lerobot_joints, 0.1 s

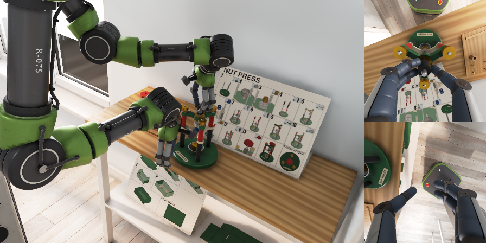R joints -16 -20 111 20 -56 148, 372 -107 129, 0 0 -100, -74 -67 0, 35, tips 0 -26 145, 12 25 146, -12 25 146. L joints -32 28 68 -37 -114 -69, 553 -6 213, 0 0 -100, 3 100 0, 20, tips 0 19 146, 12 -17 147, -12 -20 146. Torso joints 828. Base. Camera -32 -770 770, 47 69 -55, 85 -52 7
{"right_j1.pos": -15.7, "right_j2.pos": -20.5, "right_j3.pos": 111.2, "right_j4.pos": 20.2, "right_j5.pos": -55.6, "right_j6.pos": 147.5, "right_grip.pos": 28, "right_thumb_x.pos": 0.0, "right_thumb_y.pos": -26.4, "right_thumb_z.pos": 144.8, "right_index_x.pos": 11.5, "right_index_y.pos": 25.5, "right_index_z.pos": 146.2, "right_middle_x.pos": -11.5, "right_middle_y.pos": 25.4, "right_middle_z.pos": 146.5, "left_j1.pos": -32.4, "left_j2.pos": 28.2, "left_j3.pos": 68.0, "left_j4.pos": -37.4, "left_j5.pos": -114.2, "left_j6.pos": -69.3, "left_grip.pos": 16, "left_thumb_x.pos": 0.0, "left_thumb_y.pos": 18.7, "left_thumb_z.pos": 145.5, "left_index_x.pos": 11.5, "left_index_y.pos": -17.1, "left_index_z.pos": 147.3, "left_middle_x.pos": -11.5, "left_middle_y.pos": -20.1, "left_middle_z.pos": 146.3, "t1.pos": 828.4, "forward.pos": 0.0, "left.pos": 0.0, "turn_left.pos": 0.0}

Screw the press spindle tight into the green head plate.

{"right_j1.pos": -15.7, "right_j2.pos": -20.4, "right_j3.pos": 111.2, "right_j4.pos": 20.2, "right_j5.pos": -55.6, "right_j6.pos": 147.6, "right_grip.pos": 28, "right_thumb_x.pos": 0.0, "right_thumb_y.pos": -27.2, "right_thumb_z.pos": 144.7, "right_index_x.pos": 11.5, "right_index_y.pos": 26.1, "right_index_z.pos": 146.3, "right_middle_x.pos": -11.5, "right_middle_y.pos": 24.9, "right_middle_z.pos": 146.4, "left_j1.pos": -33.1, "left_j2.pos": 25.9, "left_j3.pos": 71.5, "left_j4.pos": -39.8, "left_j5.pos": -108.2, "left_j6.pos": -79.6, "left_grip.pos": 2, "left_thumb_x.pos": 0.0, "left_thumb_y.pos": 8.7, "left_thumb_z.pos": 141.5, "left_index_x.pos": 11.5, "left_index_y.pos": -9.1, "left_index_z.pos": 144.3, "left_middle_x.pos": -11.5, "left_middle_y.pos": -11.0, "left_middle_z.pos": 144.3, "t1.pos": 828.4, "forward.pos": 0.0, "left.pos": 0.0, "turn_left.pos": 0.0}
